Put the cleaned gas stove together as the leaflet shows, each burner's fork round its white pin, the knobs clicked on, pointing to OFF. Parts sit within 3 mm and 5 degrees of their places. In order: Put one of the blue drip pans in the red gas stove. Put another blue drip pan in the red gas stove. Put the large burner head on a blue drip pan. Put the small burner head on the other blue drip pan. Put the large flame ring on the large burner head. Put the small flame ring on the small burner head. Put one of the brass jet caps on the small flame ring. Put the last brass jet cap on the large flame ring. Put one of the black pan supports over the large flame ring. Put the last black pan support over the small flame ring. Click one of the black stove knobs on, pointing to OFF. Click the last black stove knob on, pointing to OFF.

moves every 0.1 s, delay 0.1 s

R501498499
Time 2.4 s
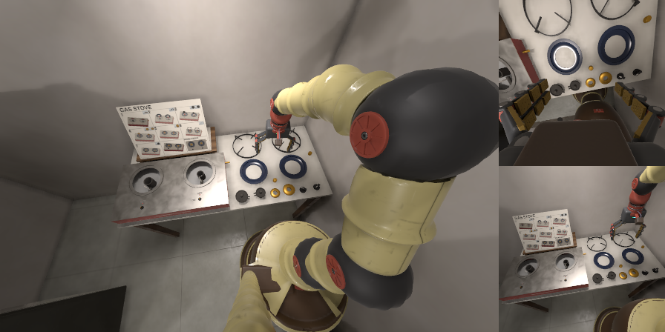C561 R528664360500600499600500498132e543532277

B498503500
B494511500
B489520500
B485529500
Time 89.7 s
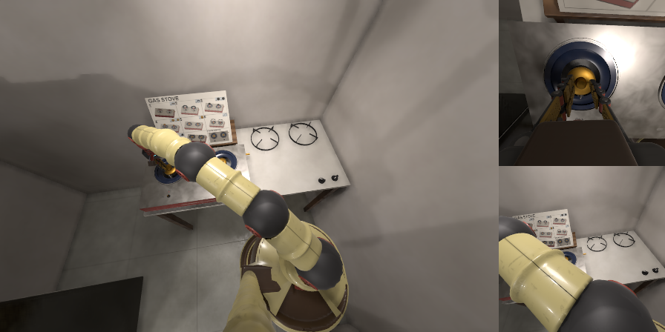C561 R387706361501600500597499524034e467596304

R543482517500494501500
R555489522499493500500
R560493525499492499500
R560494525500492499500
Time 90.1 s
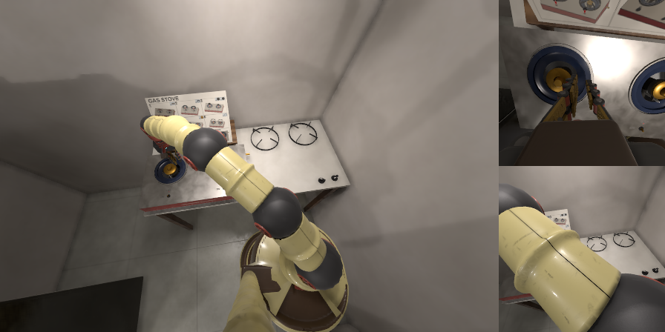C561 R404699369500600500595500531018e478583307

R561495524500492499500
R561494524501492499500
R562494525501491499500
R562494525500491499500
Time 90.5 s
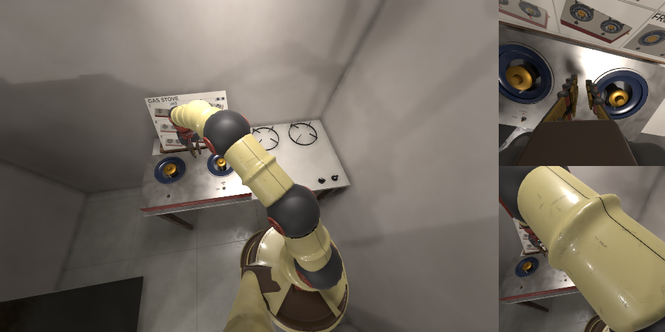C561 R430698380500600500590500543018e491574311

R561495525500492499500
R561495525500492499500
R562496524500492499500
R562496525500492499500
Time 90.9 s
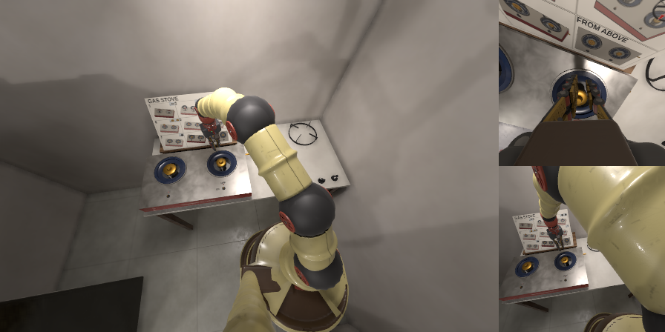C561 R456696391500600499584500554018e504569316

R561499524500492499500
R560503524501492499500
R559510524501492499500
R558515524501492499500
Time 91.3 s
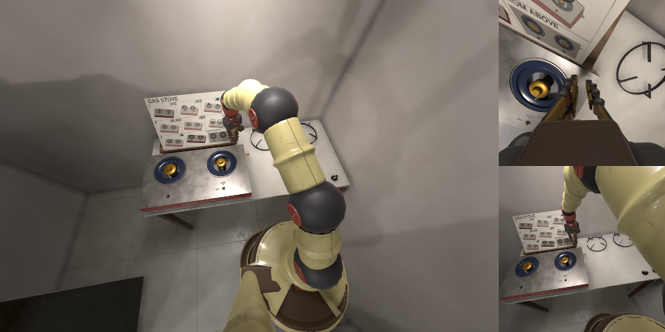C561 R482697402500600499577501564018e517568321

R558520524500492500500
R558522523500493500500
R558523523501493499500
R556521523502492499500
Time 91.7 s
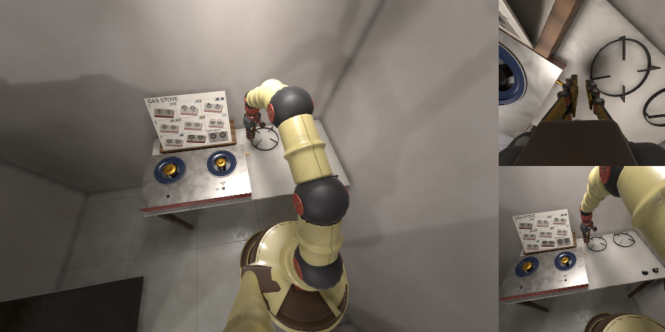C562 R507706413499600499569502573018e528575330

R554521521501493499500
R550519519501494499500
R538514515501495499500
R525508509501496500500
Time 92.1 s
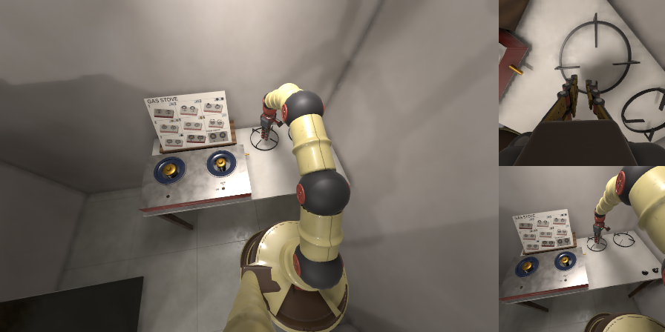C562 R530716422500600499560501580018e539584338

R512503503
hold
hold
hold
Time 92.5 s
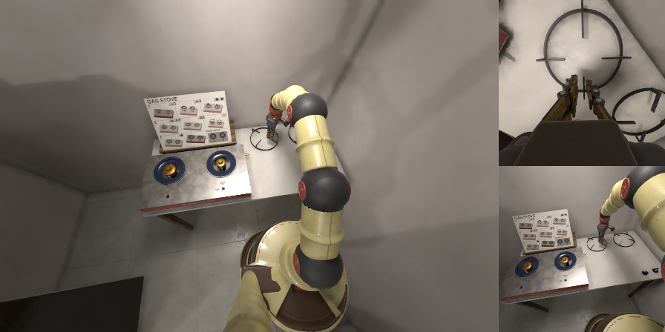C562 R536718425499600500557501582018e543587339

hold
hold
hold
R500498500
hold
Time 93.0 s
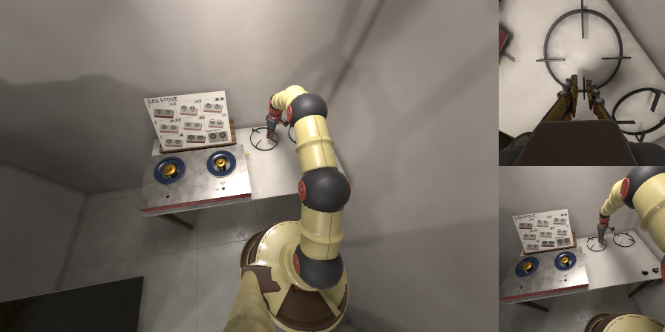C562 R536718425500600500558500582018e543587339

hold
hold
R503504499
R504510500500501500500
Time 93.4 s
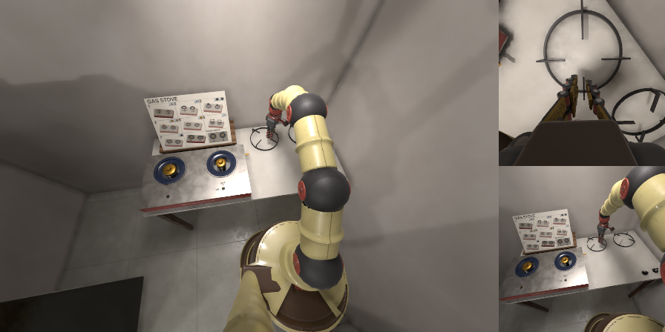C562 R536719425500600500558500582018e543587340

R504515500
R503517500500500500483
R502513500
R501507499
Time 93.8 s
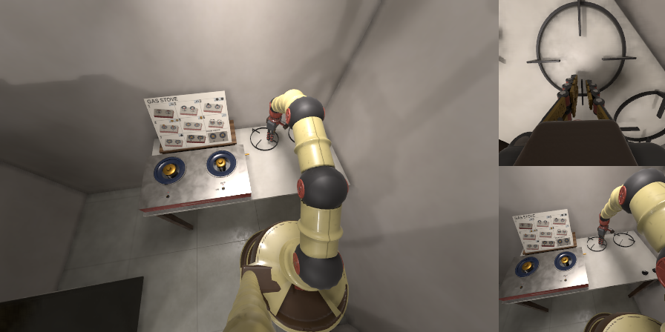C562 R538726426500600499558501581018e543592342

R501501499
R501499498
hold
hold
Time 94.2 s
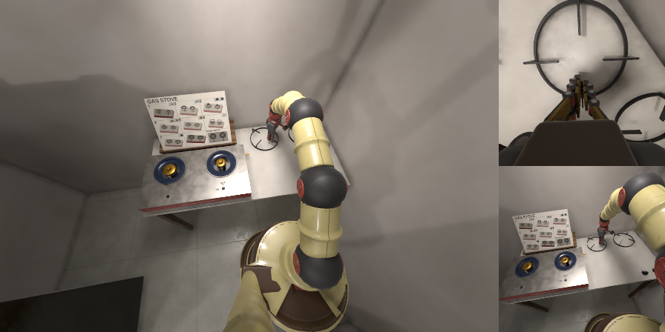C562 R538727426500600500558500581004e543593342

hold
hold
hold
R500491497
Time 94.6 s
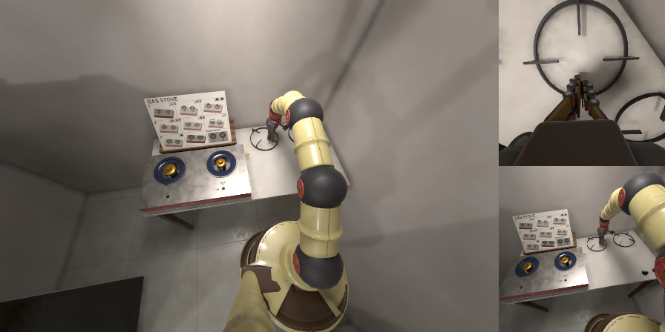C562 R538727426500600500558500581003e543593342

R498482494
R493468488
R488456479
R482449471
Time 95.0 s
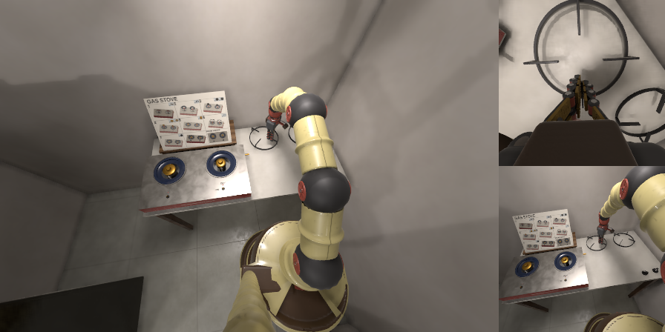C562 R535719421500600500558500581003e542587338

R478450464
R475458458
R472465455
R469475450
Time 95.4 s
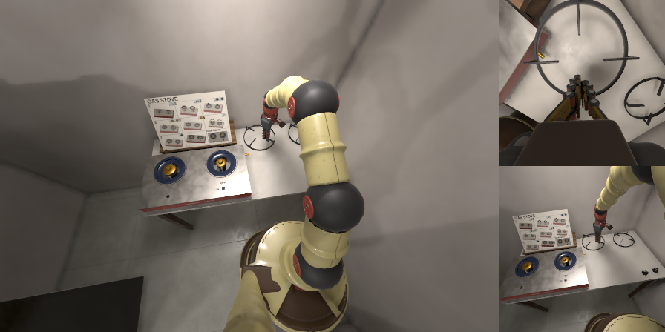C562 R525700406501600501558499581003e538567325

R467481447
R466485445
R464486447499501501500
R460488453
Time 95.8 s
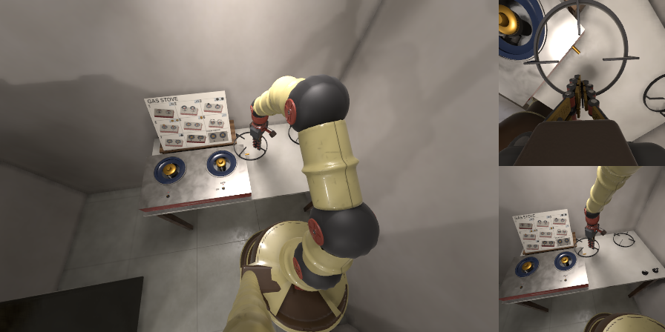C561 R511693384501600501558499581003e532554309

R454489462
R446492473
R439495482
R436497487
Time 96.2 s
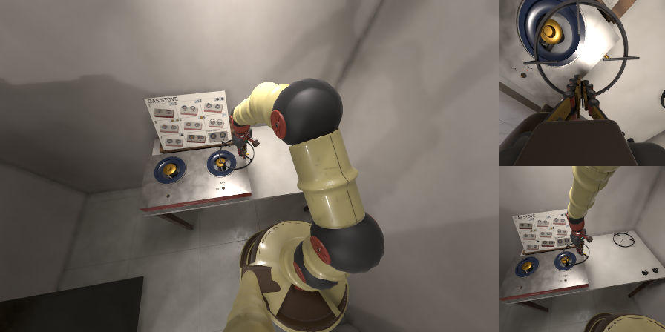C561 R490690370501600500559499581003e524549300

R435497488
R435497488
R435497487
R435497487
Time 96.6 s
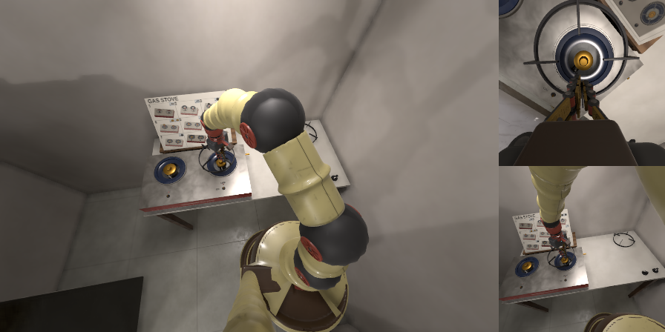C561 R462689364502600499559500581003e512553299

R435497488
R435498488
R435498488
R435500488
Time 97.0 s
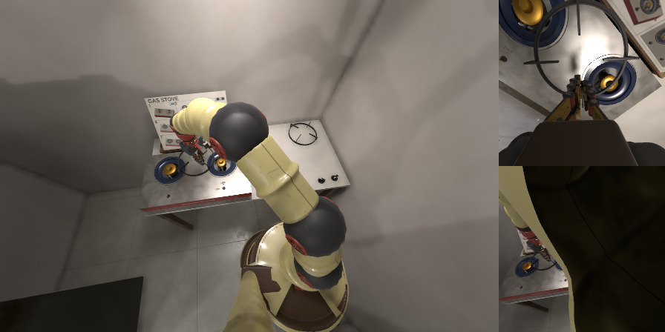C561 R434689359502600499559500581003e498560299

R436502488
R440507488
R446510489
R460509492
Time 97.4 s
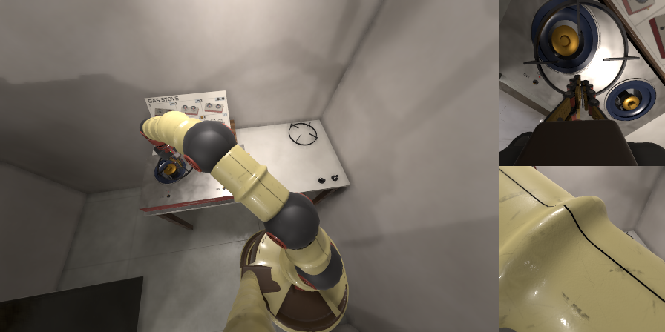C561 R408692355502600499559499581003e483571298

R474506495
R489501497
R498498498
hold
